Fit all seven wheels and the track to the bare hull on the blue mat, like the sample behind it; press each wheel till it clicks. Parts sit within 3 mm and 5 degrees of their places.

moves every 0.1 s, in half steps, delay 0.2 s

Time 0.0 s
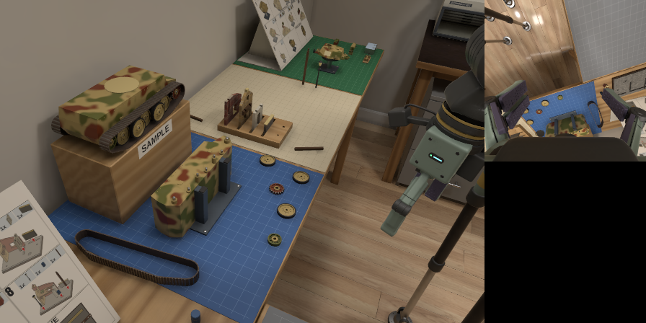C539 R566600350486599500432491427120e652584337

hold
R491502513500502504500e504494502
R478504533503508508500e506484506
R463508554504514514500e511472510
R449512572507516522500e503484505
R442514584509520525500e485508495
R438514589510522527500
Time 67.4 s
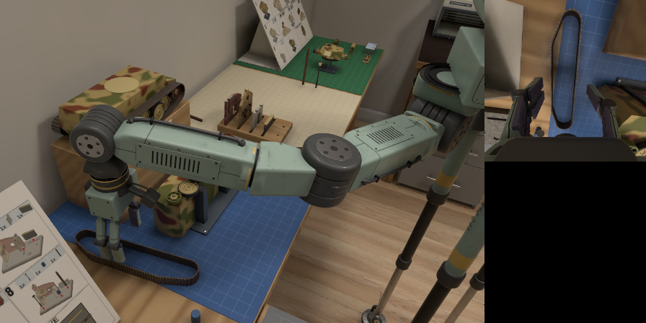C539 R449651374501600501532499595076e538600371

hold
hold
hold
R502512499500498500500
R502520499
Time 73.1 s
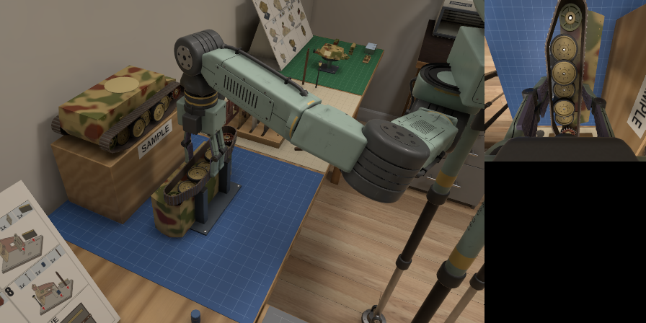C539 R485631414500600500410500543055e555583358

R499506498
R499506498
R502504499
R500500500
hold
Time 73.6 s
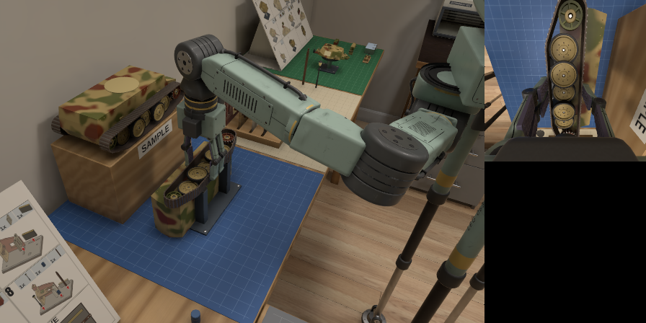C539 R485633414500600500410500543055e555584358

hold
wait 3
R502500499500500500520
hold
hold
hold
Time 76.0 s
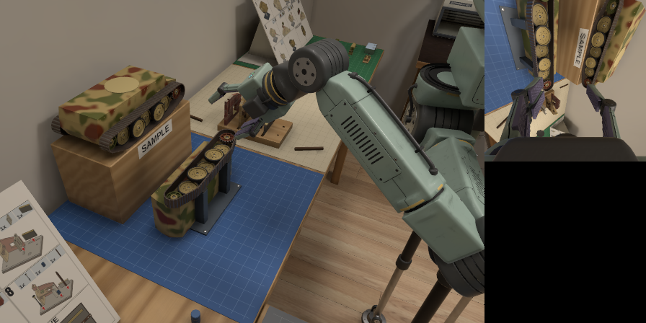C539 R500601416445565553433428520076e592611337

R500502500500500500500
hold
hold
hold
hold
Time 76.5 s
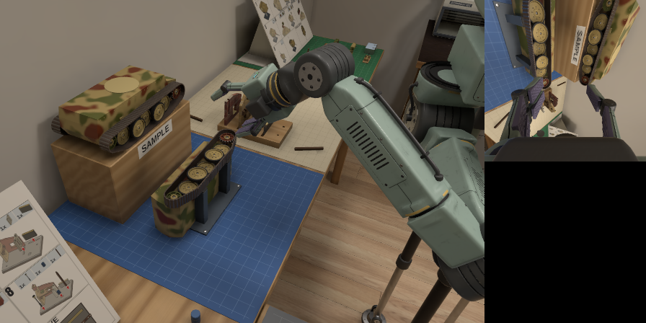C539 R500601416445564553434428520076e593611337

hold
hold
hold
hold
hold
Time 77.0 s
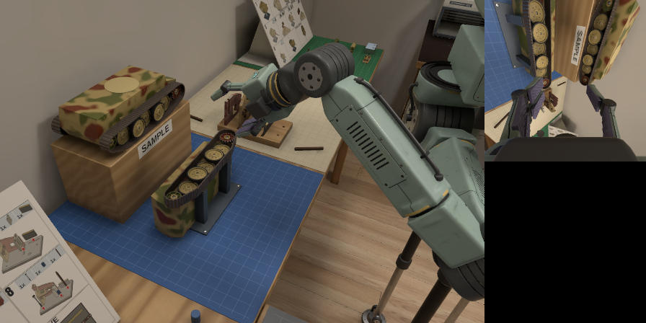C539 R500601416445564553434428520076e593611337

hold
hold
hold
hold
hold
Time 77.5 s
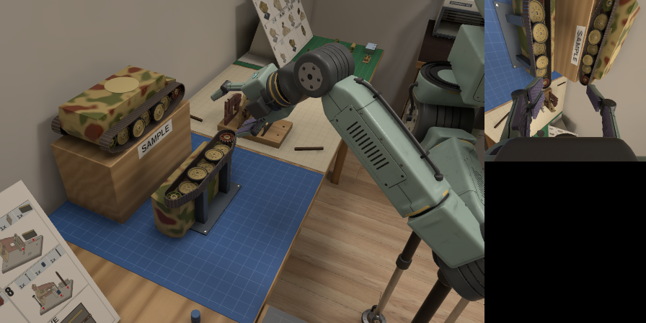C539 R500601416445564553434428520076e593611337

done
